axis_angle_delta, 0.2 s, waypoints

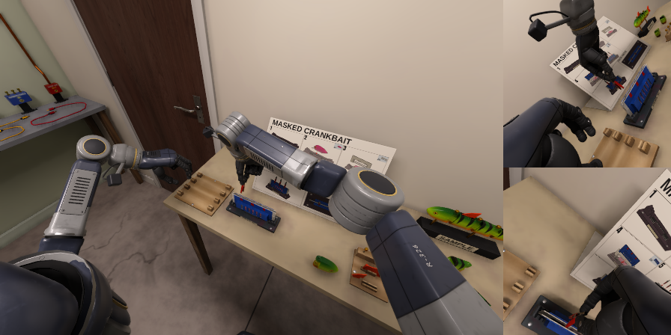R 539 163 146, -25 6 -97, 93 -26 -26, 0, tips 16 39 123, 16 55 125, 7 45 63, -10 43 56, -22 42 51. L 483 362 163, 21 -26 -94, -61 72 -34, 30, tips 15 -24 124, 24 -69 125, 6 -70 125, -10 -40 66, -21 -39 60. Base. Camera 115 24 615, 71 19 -68, 26 -97 0

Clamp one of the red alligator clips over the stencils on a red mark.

right position: 0.0 -0.1 -0.9; rotation: 0.71 -0.49 -0.51 0.4; thumb: 0.3 2.1 -0.9; index: 0.5 -2.2 -1.1; middle: 0.0 0.0 0.1; ring: 0.0 0.0 0.0; little: 0.0 0.0 0.0
left position: 0.0 0.0 0.0; thumb: 0.0 0.0 0.0; index: 0.0 0.0 0.0; middle: 0.0 0.0 0.0; ring: 0.0 -0.1 -0.1; little: 0.1 0.0 0.0
base: 0.0 0.0 0.0
